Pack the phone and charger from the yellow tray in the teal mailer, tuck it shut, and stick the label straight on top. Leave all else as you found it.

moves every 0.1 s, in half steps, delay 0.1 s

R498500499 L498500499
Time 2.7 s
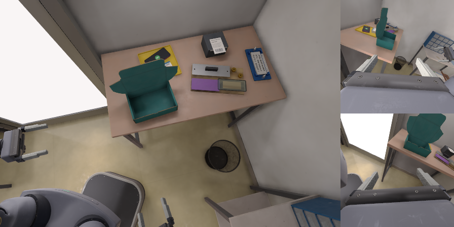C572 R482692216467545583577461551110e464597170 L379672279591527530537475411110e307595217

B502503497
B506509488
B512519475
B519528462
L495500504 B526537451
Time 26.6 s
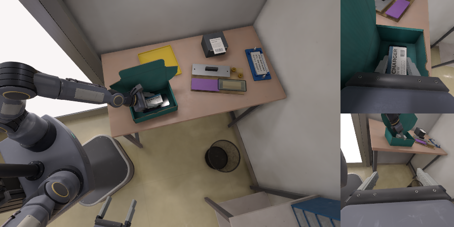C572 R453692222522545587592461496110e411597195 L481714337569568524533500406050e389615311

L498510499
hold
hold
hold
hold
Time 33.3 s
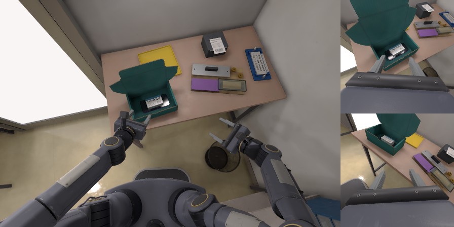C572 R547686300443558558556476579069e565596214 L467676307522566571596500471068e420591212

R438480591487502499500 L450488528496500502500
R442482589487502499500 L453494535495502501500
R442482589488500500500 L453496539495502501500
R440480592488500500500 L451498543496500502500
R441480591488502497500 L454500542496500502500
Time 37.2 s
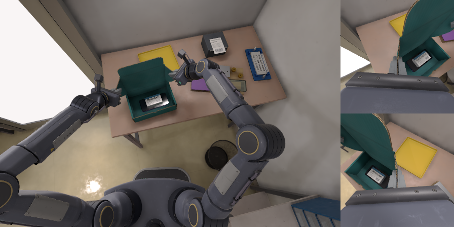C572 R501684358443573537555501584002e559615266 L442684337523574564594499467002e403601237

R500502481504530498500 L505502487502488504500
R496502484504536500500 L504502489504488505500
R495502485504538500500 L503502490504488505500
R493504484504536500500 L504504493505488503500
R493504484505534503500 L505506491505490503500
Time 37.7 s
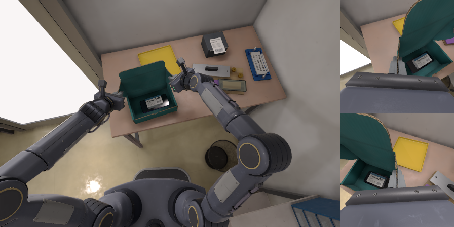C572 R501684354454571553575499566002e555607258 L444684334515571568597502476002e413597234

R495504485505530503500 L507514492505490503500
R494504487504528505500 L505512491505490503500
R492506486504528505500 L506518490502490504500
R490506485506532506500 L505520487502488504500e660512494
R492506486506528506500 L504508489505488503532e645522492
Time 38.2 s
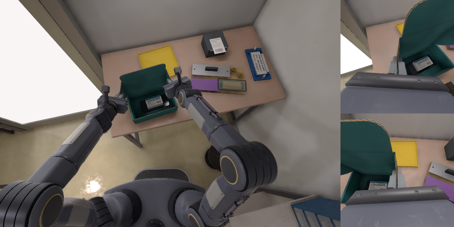C572 R499685350471565571593499538002e535599250 L445685333508566575599505486002e448594230

R495504492501514503500 L501504494502494504500e572516497
L498504499499498502500
hold
hold
L501500498
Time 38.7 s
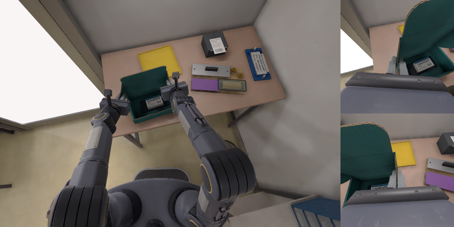C572 R499685349477563575596501529002e530598248 L445686332504564577599506489015e458596230

hold
hold
R498504496502500501500 L510500495501502498500
R498506492507504504500e510502506 L528502489501510491500
R498510487513506505500 L540504484502518489500
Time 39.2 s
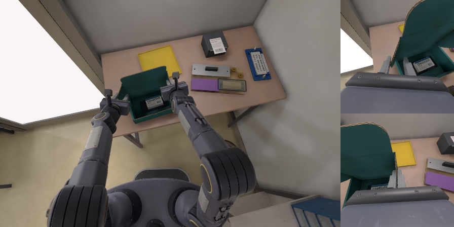C572 R499685349477562575596501529002e530598248 L446686332504564577599506489034e458596230

R500514484517504506500e546510521 L535506481503522490500
R502520480516500508500e558518528 L531512479506526494500
R504526477513498505500e554520530 L526518476508526495500
R506538471505498503500e543522530 L520526470509524496500
R506552466497496501500e535522531 L513536466510522495500
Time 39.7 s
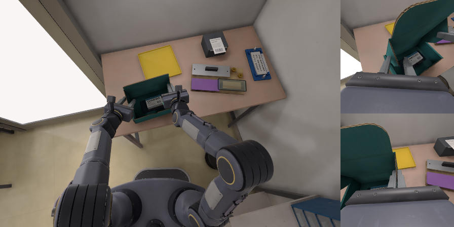C572 R500689345476545586597503526002e544602254 L455689326526559576595500468035e461598232

R509562466494494499500e533528534 L509542466512520496500
R508570472494490494500e527532540 L505546468513520494500
R506562478e516528535 L504540474512516496500
R502540489491496495500e503514518 L500520488507508497500
hold
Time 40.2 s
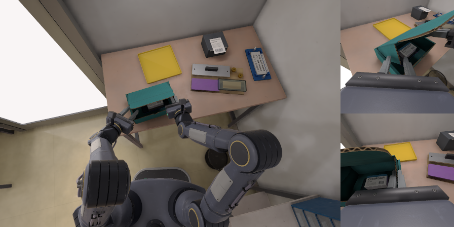C572 R503700338472544585595502530003e551608261 L456699319539551577589500454034e466605244

L501498498
hold
L491490483499502497500
L466474452495504492500
L450466440489506487540
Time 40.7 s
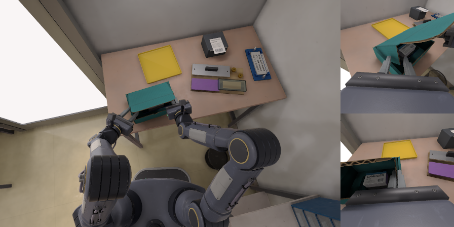C572 R503702338472545585595502531002e551609262 L456700317541550576588499453034e464605245

L448470459485508482540e411464477
L455482494482510480540e428486508
L463492527479512476540e445508541
L467496548476512474540e455524564
L469498556476512474540e464534572
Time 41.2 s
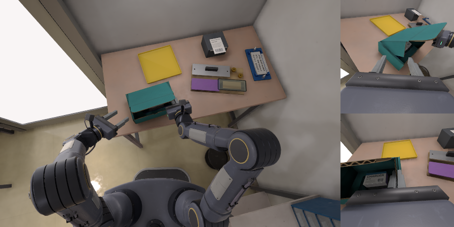C572 R503702338472545585595502531002e551609262 L444693312556551566582478447068e444598244

L471496555477512472529e466542573
L469496556475512471500e464550576
L470496554477512472500e461554572
L473496553479510473500e460556567
L485502552480510474500e467558559
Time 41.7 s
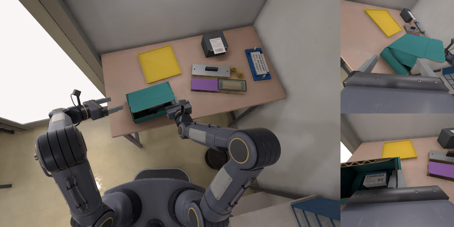C572 R503702338472545585595502531002e551609262 L436693327575547547566447447110e434610263

L508508545483508478500
L537516536485508482500
L562522528489506484500
L576530525491504488500e526532527
L578528519495504492500e533526520
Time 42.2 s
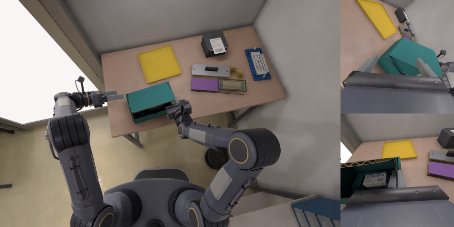C572 R503702338472545585595502531002e551609262 L443697339587537532549426453110e432624277

L573522511500504496500e532518512
L563512503510504499500e528506503
R498506499497498498520 L546504497512504503500e524498498
L522502495
L507500497
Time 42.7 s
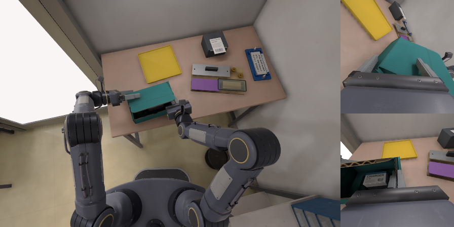C572 R503702338471545585595502531002e551609262 L459701341589534530545427449110e438626278

hold
hold
hold
hold
hold
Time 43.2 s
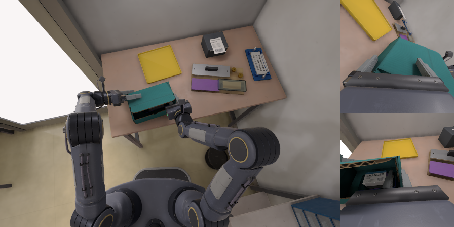C572 R502703338471547584595502532022e551609262 L459701341589534530545427449110e439626278

R503492488
R511478467501500498500
R518464450499498497478
R521456442498492496500
R518452443498482496500
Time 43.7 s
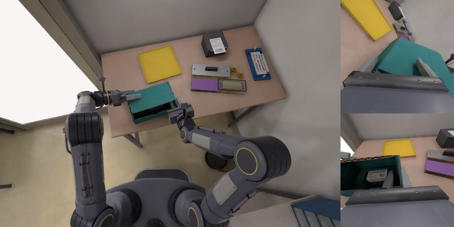C572 R506696329470548583594500534022e555603251 L459701341589534530545427449110e439626278

R515448444495472497500
R510452452493472496500
R508466467496480495500
R503480479498486496500
R502484485497488498500e529506475
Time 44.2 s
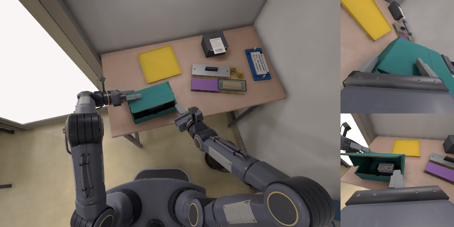C572 R508686318456552573585499552000e565598232 L459701341589534530545427449110e439626278

R502484485497490498500e532508477
R503486483498490499500e536512479
R501486482498490499500e542516481
R493480480497488498500
R479472476497482498500
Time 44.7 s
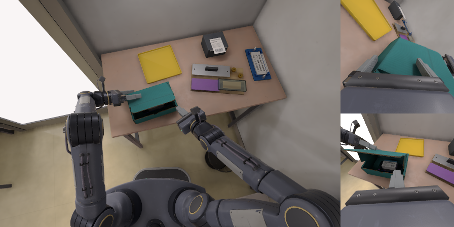C572 R508682314450555567580499560000e574601225 L459701341589534530545427449110e439626278

R464468474497480498500
R437468476497480498500
R410472479497480498500
R399474481497480498500
R401476482495482497500
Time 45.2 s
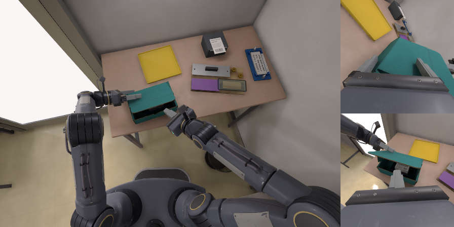C572 R491675309441559555568499574000e575602229 L459701341589534530545427449110e439626278

R405476483495482497500
R414478483498482496500
R440486487498486499500
R465490493500494500500
R486494496
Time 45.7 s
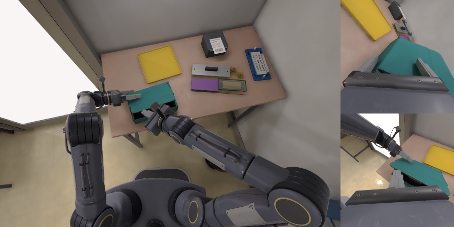C572 R473671306436562545558500581000e567600236 L459702341589534530545427449110e439626278

hold
hold
R489514503500498500500
R478528505500496500500
R486538501500498500500
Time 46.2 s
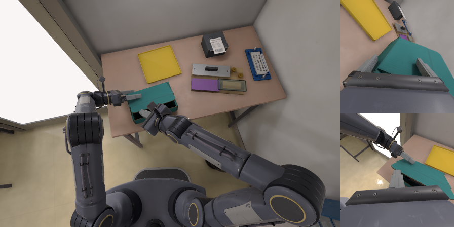C572 R470673307435562545557500582000e564600238 L459701341589534530545427449110e439626278

R501542491500502500500
R507552488
R506558494
R502564504500502500500 L503500495500502500500
R497562517e473516553
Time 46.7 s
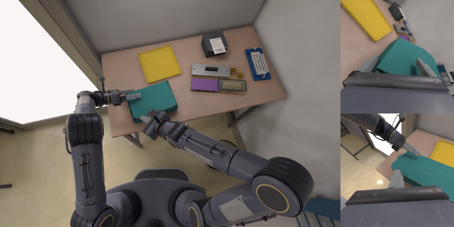C572 R470686304435562545557500582000e557600244 L459702342588535531546429447110e439626278

R491558530 L504500489498502499500
R493550535 L503500490498502499500
R492538544 L503502490500504500500
R493528547e498534555 L504502489504504500500
R496526530e502530543 L504508486516508505500
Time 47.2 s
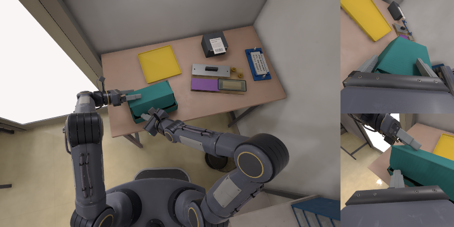C572 R468699312435562545557500582000e553605256 L459701341589534530546429446110e439626278

R502526508e500522528 L501512482524512510500
R504518498 L500514481526512511500
R503508495 L499514483524510510500
R505500491 L500516484526512511500
R508496486 L499518483528512512500
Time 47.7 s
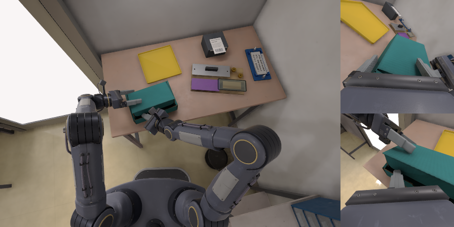C572 R468705313436562545558500582000e553610263 L459703339589533531545444430110e439626278

R520484482 L497520482532514512500
R535472481 L497522482534514513500e507512509
R550462495 L498518485529512513500
R560458508 L499512490523510512500
R565454516 L498512492521508508500
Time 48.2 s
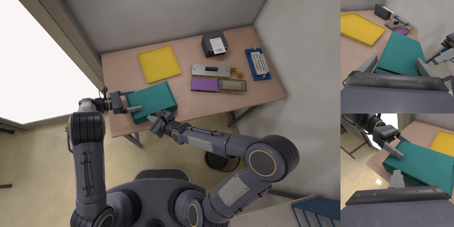C572 R478698310436561546558500582000e565608254 L459708335589534530540471413110e439628279

R561454515 L498510492519508507500
R536470510 L499506495
R512490503
hold
hold
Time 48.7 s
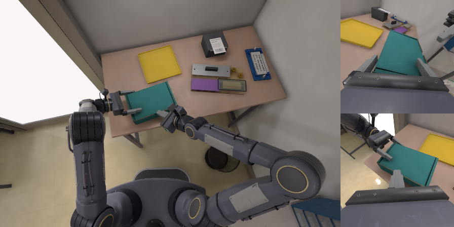C572 R487692313436561546558500582000e575610247 L459708335590533530538478410110e439628280

R499498497
hold
R517500515506498494536 L498496496
R547506547514494485500 L498478496
R570508570520492479500 L497462498
R578508575522492478500 L498458499502500504500e510474480
R578508575523492477500 L498462499501500505460
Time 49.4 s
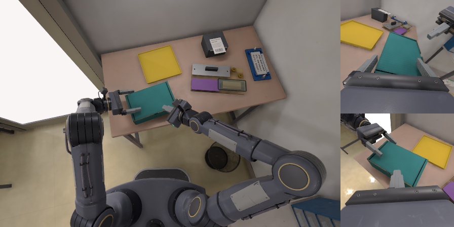C572 R498693324440563550553485583002e581614249 L459703334589534530538479410110e439624276

R578508575523490477500 L498468499502498508460
R578508575523490477500 L494476499501498510460
R580508576523492477500 L494482499501498510500
R576508576523492477500 L493486500500498512500
R579508578523492477500 L491486499501496514460
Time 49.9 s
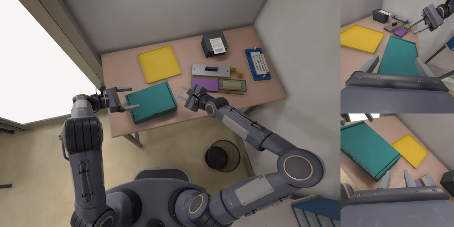C572 R519696344449564558540457581036e588624253 L458697335585541532541483411089e442618271

R577506574522492478500 L493488500501496514460
R577506574523492477500 L493490500501496514460
R574506575523492477500 L490492501501498514460
R577506577523492477500 L491492499501498514462
R577504577523490477500e524576526 L491494499501496514500
